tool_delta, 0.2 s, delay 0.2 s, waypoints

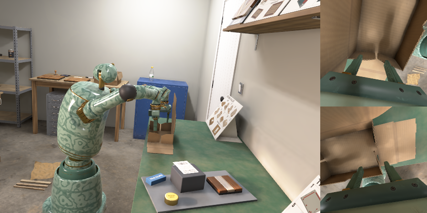R 21 530 1551, 8 100 -1, 2 -1 -100, 60. L 69 553 1765, 3 100 -1, -100 3 -1, 63. Base. Camera 632, 2 24 97, 100 -10 0

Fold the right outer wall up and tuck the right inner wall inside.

R526591499500500500500 L500501516497500501502 B500500500
